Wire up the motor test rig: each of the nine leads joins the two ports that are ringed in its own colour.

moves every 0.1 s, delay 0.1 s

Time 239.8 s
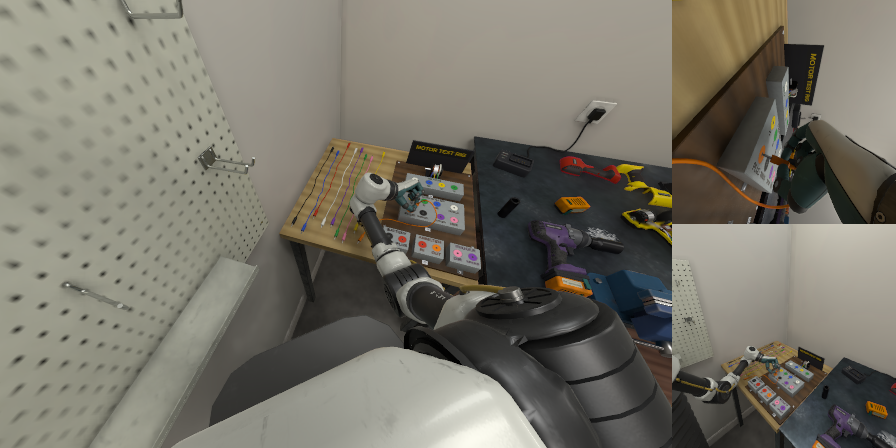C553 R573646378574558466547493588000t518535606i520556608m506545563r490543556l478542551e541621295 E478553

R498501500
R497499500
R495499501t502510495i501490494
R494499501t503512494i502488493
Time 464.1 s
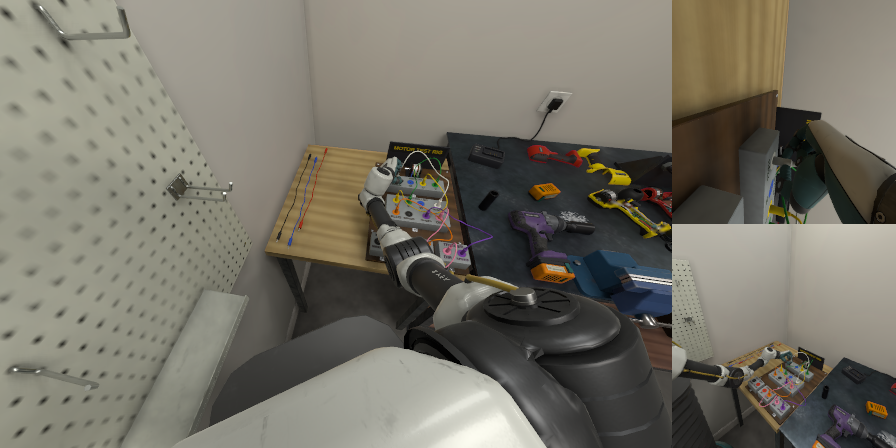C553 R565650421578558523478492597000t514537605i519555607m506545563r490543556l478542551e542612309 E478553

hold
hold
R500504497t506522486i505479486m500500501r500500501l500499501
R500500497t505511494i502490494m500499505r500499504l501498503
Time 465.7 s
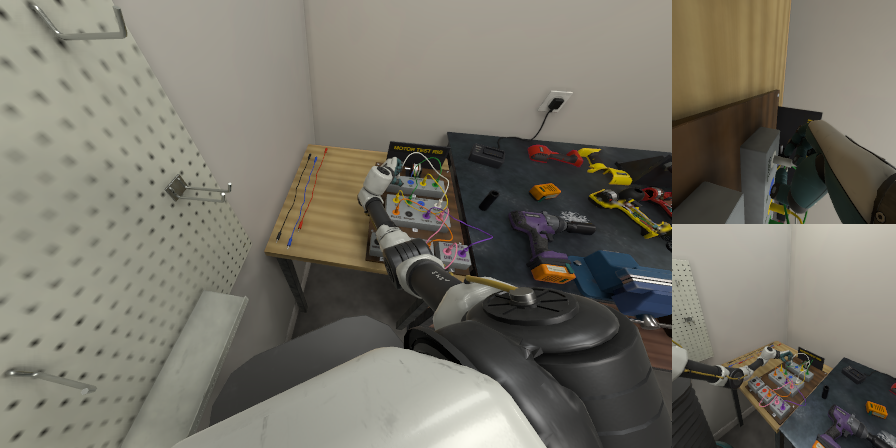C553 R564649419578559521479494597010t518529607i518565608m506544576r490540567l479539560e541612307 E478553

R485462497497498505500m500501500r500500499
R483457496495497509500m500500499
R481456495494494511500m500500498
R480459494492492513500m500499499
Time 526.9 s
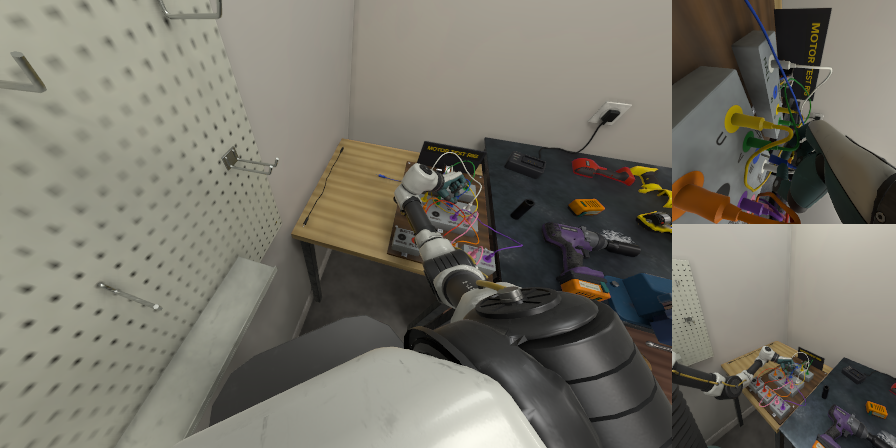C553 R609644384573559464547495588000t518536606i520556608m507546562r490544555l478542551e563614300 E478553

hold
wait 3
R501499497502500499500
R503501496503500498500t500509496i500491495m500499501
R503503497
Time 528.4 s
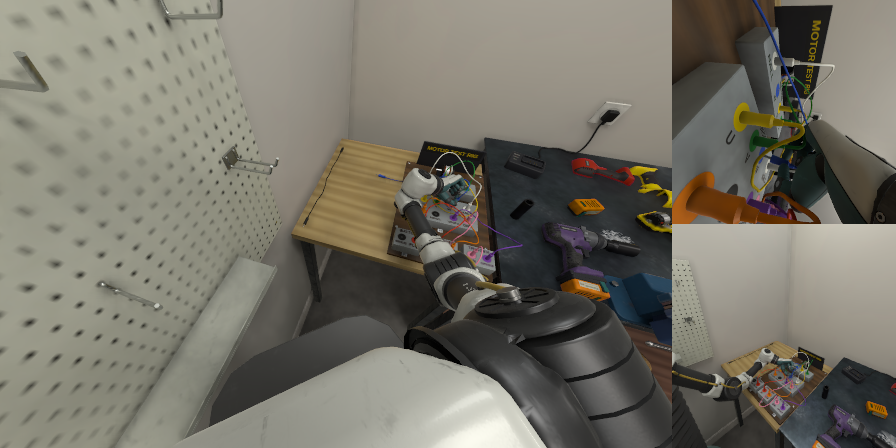C553 R609646384574558466547492588000t517536606i518556609m507545563r490544555l478542551e563614300 E478553

R493500502t503518490i504482488
Rt503516491i504484489
Rt503518489i504482487
Rt503519488i504481486
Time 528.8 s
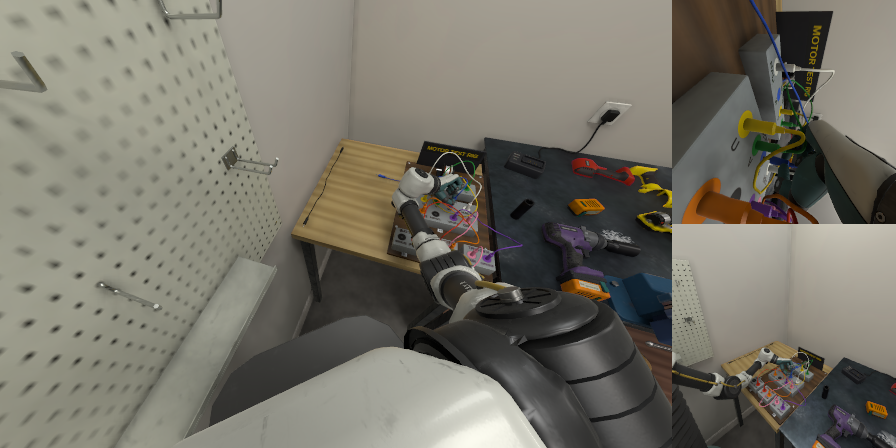C553 R607646385574558466547492588000t516536606i518556609m507545563r490544555l478542551e561614300 E478553

Ri504481487
hold
hold
hold
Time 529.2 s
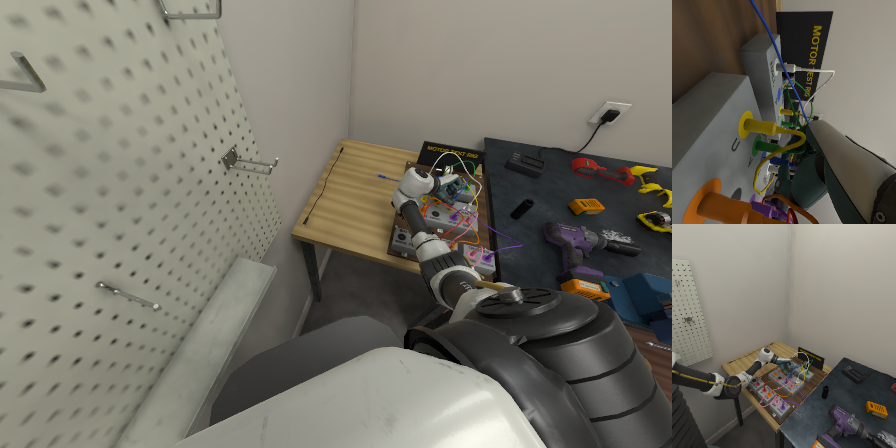C553 R607646385574558466547492588000t516537606i519556609m507545563r490544555l478542551e561614300 E478553

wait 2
R497499499501501500500t505523484i506477482
R497499499501502500500t505524483i506476481
R497500500501503500500t505525482i506476480
R497502500501504500500
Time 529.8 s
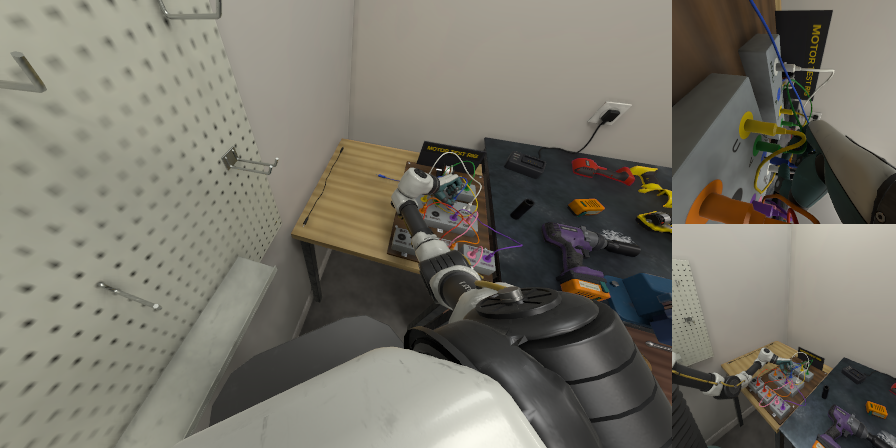C553 R607646385573558465549491587000t516537607i518556609m507545563r490544555l478542551e560614301 E478553

R497503500501505500500
R497504500501505500500
R498505500501505501500
R498506499500505501500
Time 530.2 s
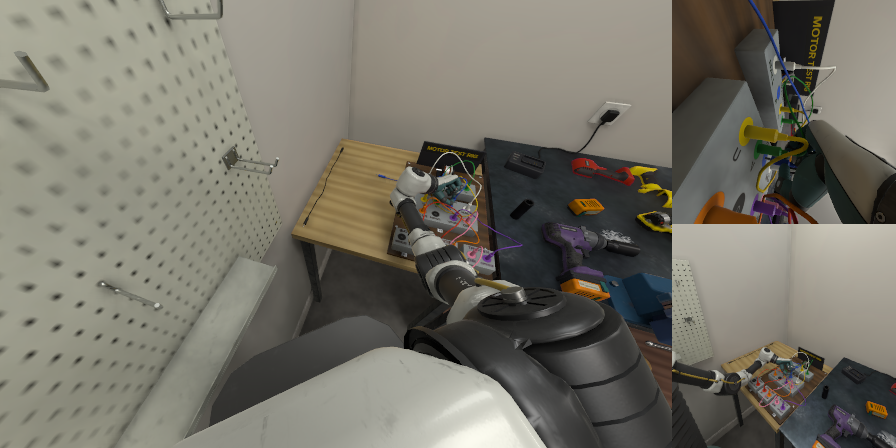C553 R607647385571558461554490583000t516537607i518556609m507545563r490544555l478542551e558612305 E478553

hold
R498503500
R498503500500501501500
hold
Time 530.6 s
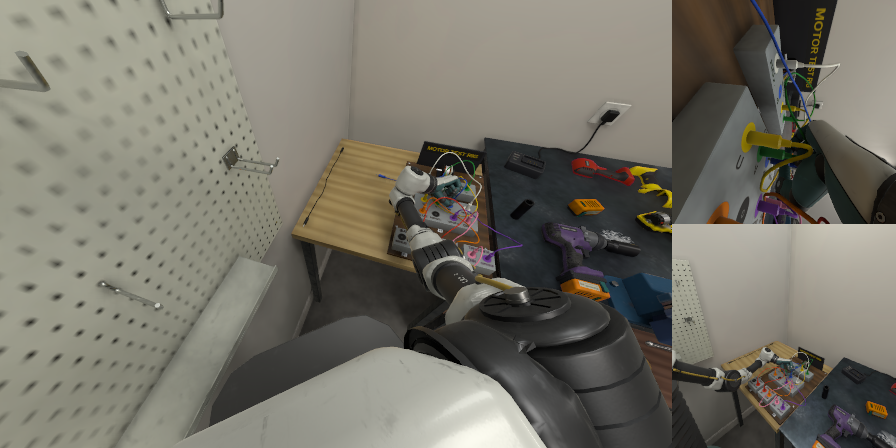C553 R607648385570558458558490581000t515537607i518557609m507545563r490544555l478542551e557611306 E478553

R498503499500500500500
hold
hold
hold
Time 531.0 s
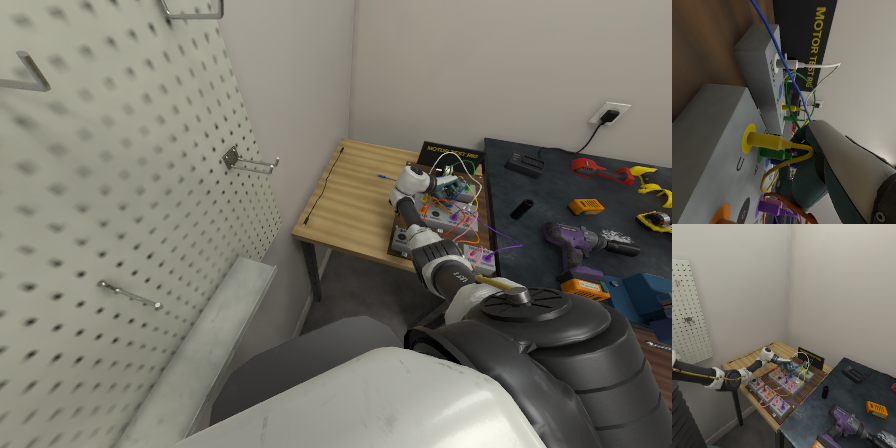C553 R607648385569558458558490581000t515537607i518557609m507545563r490544555l478542551e557611307 E478553

hold
hold
hold
hold
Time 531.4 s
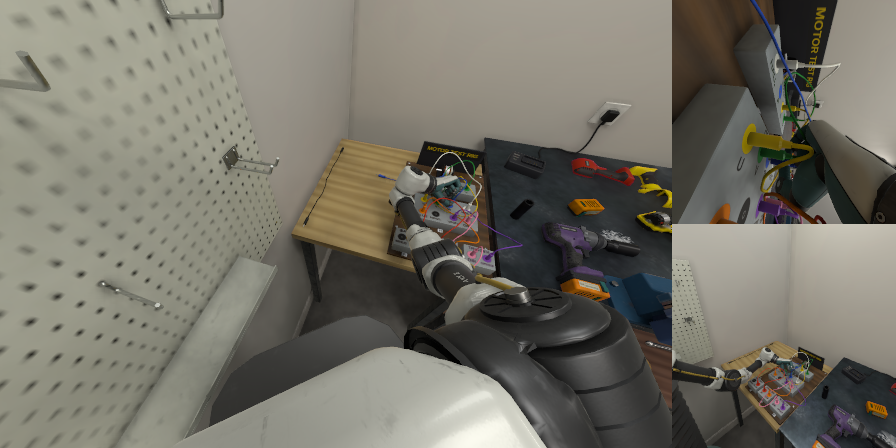C553 R607648385569558458558490581000t515537607i518557609m507545563r490544555l478542551e556611307 E478553

hold
hold
R498504499500498500500
R498505498501495500500
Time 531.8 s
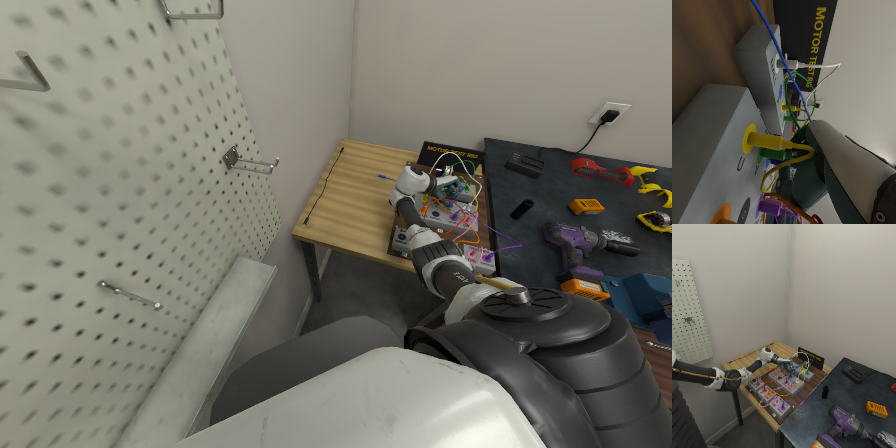C553 R607648385570558458557489581000t515537606i518557609m507545563r490544555l478542551e557611306 E478553

R498508498501491500500i506474479
R498509497501488500500
R498509497500486500500t507525482
R498508497500486500500
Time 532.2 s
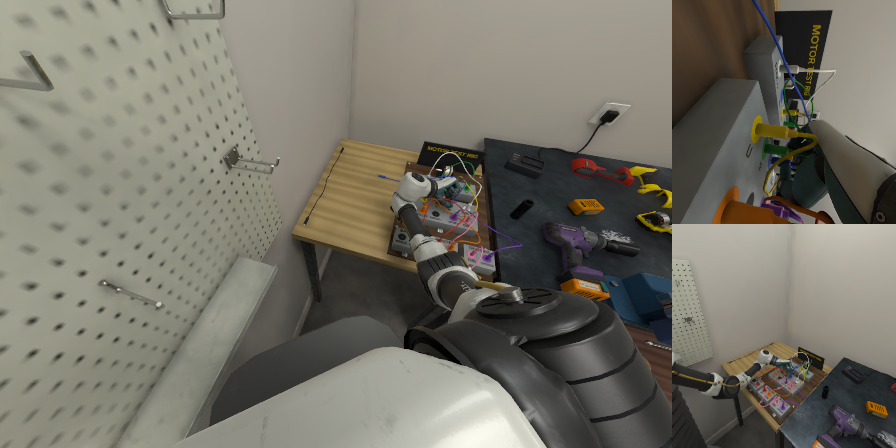C553 R607649385576558471544487589000t514538606i518557610m507545563r490544555l478542551e562616298 E478553

R498506497499491500500
R498505497499496500500
R499505498499498501500
hold
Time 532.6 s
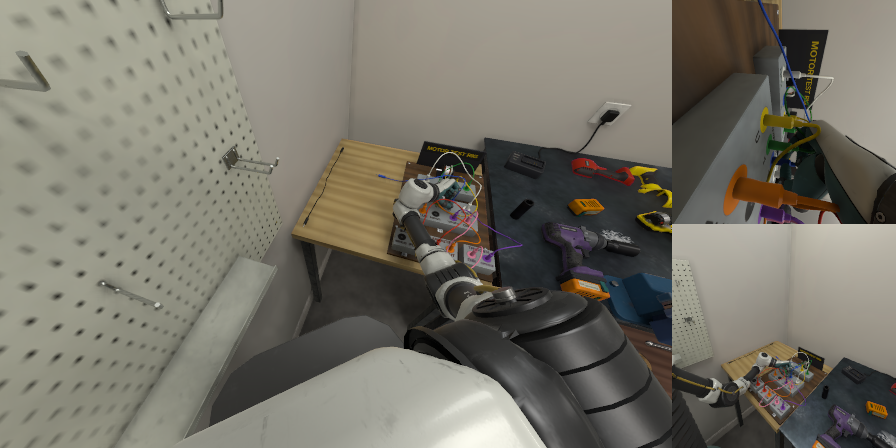C553 R607649385578558478536487593000t514538606i518557610m507545563r490544555l478542551e564617294 E478553

hold
hold
hold
R499501497t507522484i506476481m500500501r500499501
R499498497t505511494i503487490m500499505r500500503l500499501
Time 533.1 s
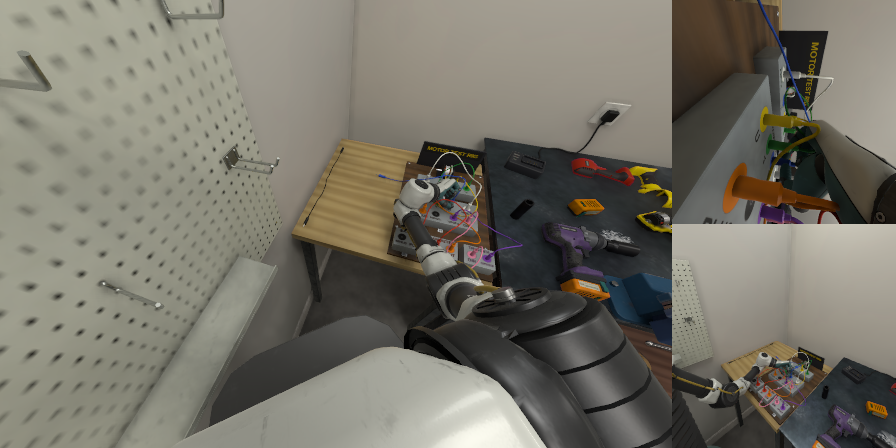C553 R607649385578558478535487593000t514538606i518557610m507545563r490543556l478542551e565617294 E478553

Rt504498500i500502497m500501507r500498507l501498505
R498498497t503492500i499508498m500499509l501498508
Rt502491501i499508499
Rt501492501i499507500r500500502l500499504
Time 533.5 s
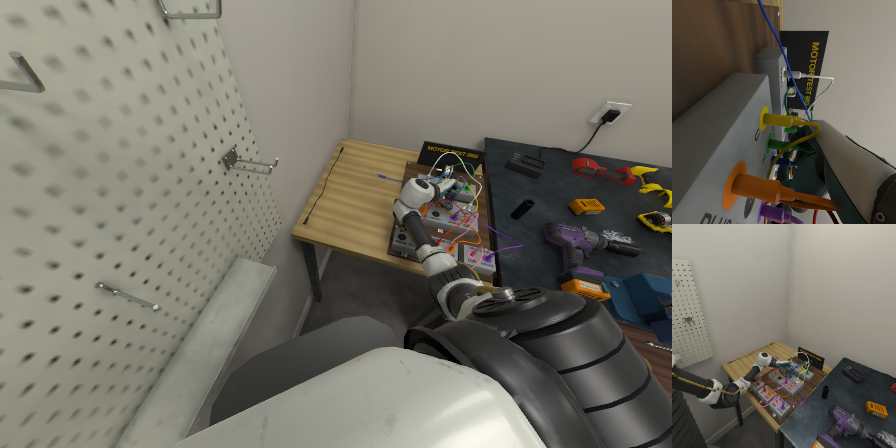C553 R606649385578559478536488593007t517531606i518563608m507543572r490541563l479539558e564618293 E478553

Rt500498500m499500502r500500502
Rr500500502
Ri500499500m500500501
Ri500498500r500499501
R499496500r500499501
